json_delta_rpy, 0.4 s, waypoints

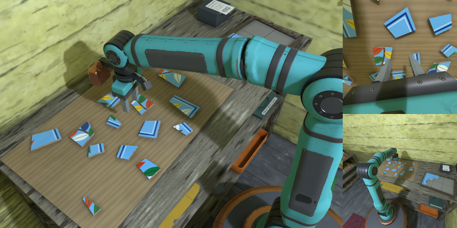R 653 166 86, 0 -1 -100, -34 94 0, 47. Camera 51 563 856, 47 -46 -76, -70 -72 0

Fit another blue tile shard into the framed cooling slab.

{"arm": {"position": {"x": 17.9, "y": 63.4, "z": -28.7}, "rotation": {"roll": 0.4, "pitch": -0.2, "yaw": -9.2}}}
